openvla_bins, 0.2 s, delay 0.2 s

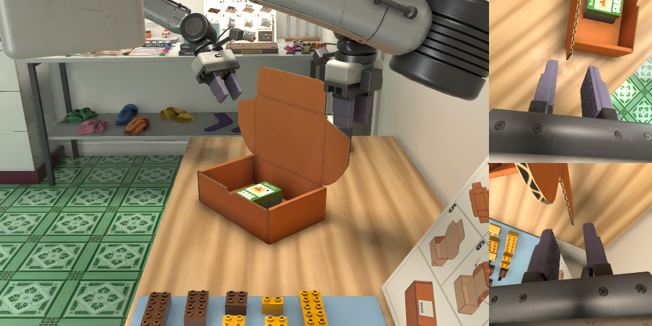R 190 -81 910, 0 93 37, 79 -23 57, 30. L -37 -163 1186, 42 88 -22, -79 24 -57, 30. Base. Camera 510, -1 -92 -39

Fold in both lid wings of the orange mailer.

129 144 136 128 127 127 82 136 144 124 128 127 128 81 128 128 128
